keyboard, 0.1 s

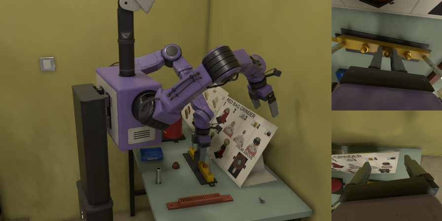R 419 481 1273, 39 90 20, 45 0 -89, 94. L 175 758 1362, 0 100 0, 24 0 -97, 27. Base. Camera 814, 1 36 93, 100 -1 0

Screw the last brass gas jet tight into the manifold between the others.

L> x27
